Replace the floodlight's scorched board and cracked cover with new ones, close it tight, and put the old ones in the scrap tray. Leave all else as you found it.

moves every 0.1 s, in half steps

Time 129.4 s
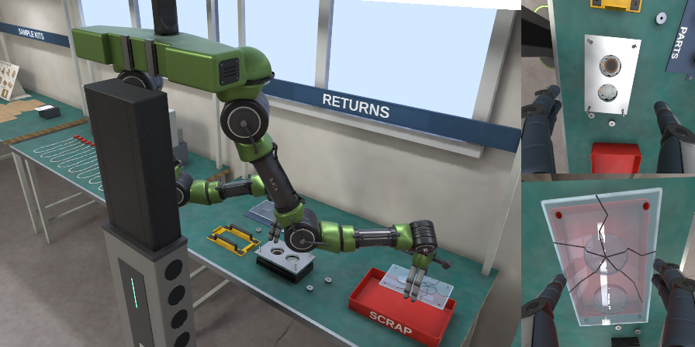C527 R626736515500600499441499419120t500431646i512569647m488569647e529676505 L524727580499600499564501577126t500575645i512426646m488426646e427682575

R497550499e504552500 L497552499e502554499
R497550499e504552500 L498552501e502554499
R497550499e503552501 L498552501e502554499
R497544499e503552501 L498548501e502554499
R496534502e503550501 L497536499e503552501
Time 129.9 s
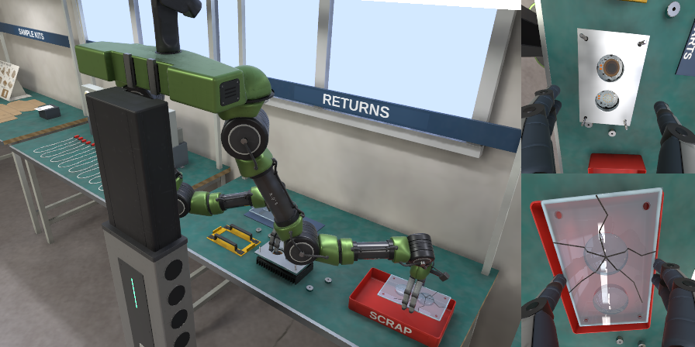C527 R626747515500600499441499419120t500431646i512569647m488569647e529687505 L524739580499600499564501577126t500575645i512426646m488426646e427693575

L497520499
hold
R497498499
hold
hold
hold
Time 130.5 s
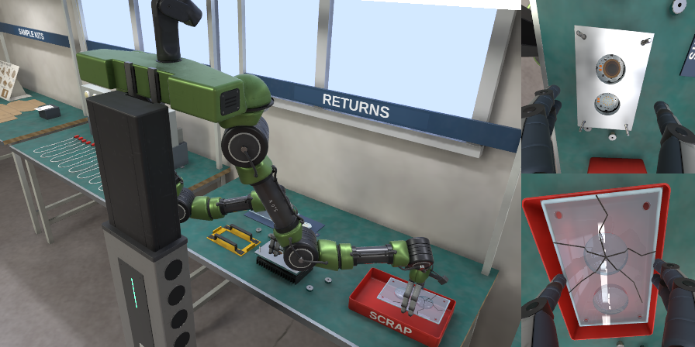C527 R626749515500600499441499419120t500431646i512569647m488569647e529691505 L524741580499600499564501577126t500575645i512426646m488426646e428697575

R496530500501502502500 L495526503
R496558502 L494552505499500498500
R494580501 L494570505
R496576502 L495566503
R496558500 L497550499
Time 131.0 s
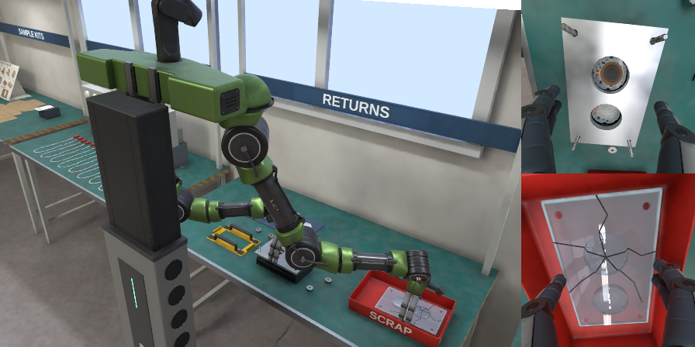C527 R625762515499600500440499420120t500431646i512569647m488569647e530691505 L524752581499600499564501577126t500575645i512426646m488426646e426697576

R497540499 L497534499
L497518499
hold
hold
hold
R498498501t500515503i500488503m500488503 Lt500495500i500505500m500505500
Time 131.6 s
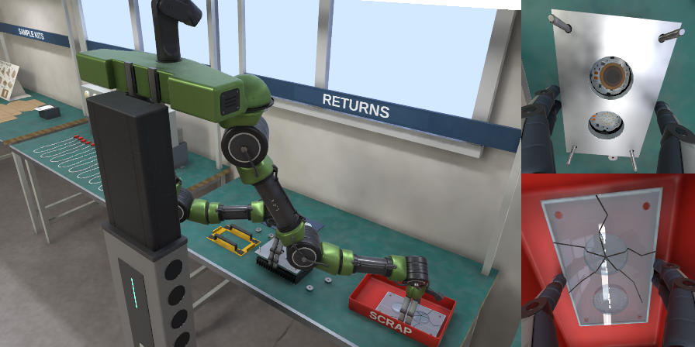C527 R625766515499600500440499420121t500431646i512569647m488569647e531690505 L523755581500600499564501577126t500575645i512426646m488426646e426697576

Rt500505501i500496501m500496501 Lt500494500i500506500
Rt500499500i500501500m500501500 Li500505500m500505500
Rt500498500i500502500m500502500 Lt500499500i500501500m500501500
Rt500497500i500503500m500503500 Lt500490504i500507503m500507503
Ri500503500m500503500 Lt500480505i500515504m500514504
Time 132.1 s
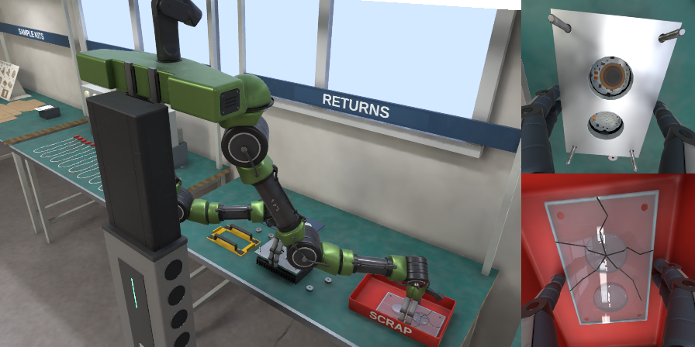C527 R626766515499600500440499420126t500428646i512572646m488572646e531690505 L523755581500600499564501577123t500571646i512430647m488430647e426697576

Rt500497500 Lt500474506i500520505m500520505
Li500520504
Rt500499501 Lt500476504i500521504m500521504
R497494499t500500501 L498494501
R497488499 L498488501
R496480500t500501500 L498480501
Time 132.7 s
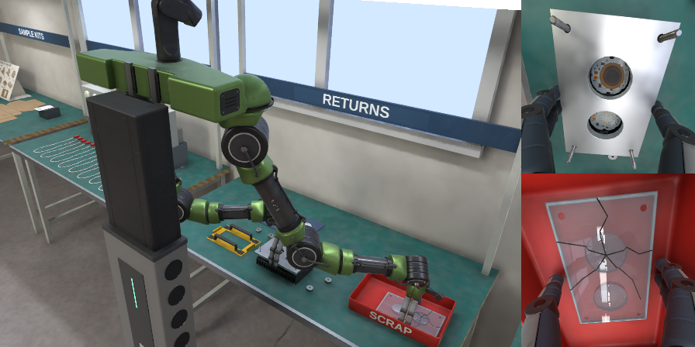C527 R626765515499600500440499420126t500426646i512574646m488574646e531690505 L524754581500600499564501577121t500569646i512431647m488431647e426697576

R496470500t500500499 L497474499
R496460500 L497470499
R498450501t500499499 L497466499
R498442501 L497464499
R498436501t500499500 L497462499
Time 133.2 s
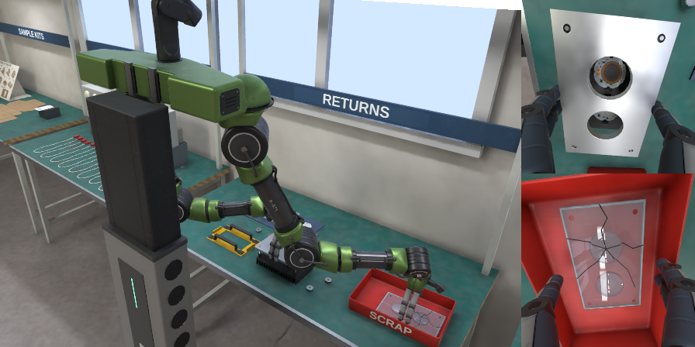C527 R625756515499600499440499420126t500426645i512574646m488574646e529691505 L524748581500600499564501577121t500569646i512431647m488431647e426697576

R497436499 L497462499
R497442499 L497464499
R497460499 L497474499
hold
hold
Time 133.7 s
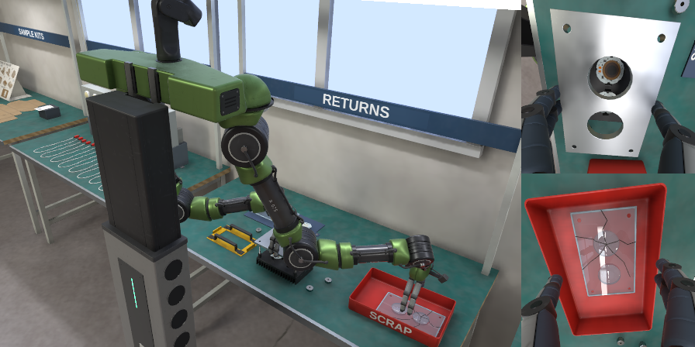C527 R625747515499600500440499420126t500425646i512574646m488574646e529691505 L524743581500600499564501577121t500569646i512431647m488431647e427697576

hold
hold
R493466503t500508500i500491500m500491500 L496490502
R484436508500496500500t500512500i500487500m500487500 L496480502
R467422520498470501500t500511500i500488500m500488500 L495470504
R450432530496440502500t500510499i500488500m500488500 L494464510
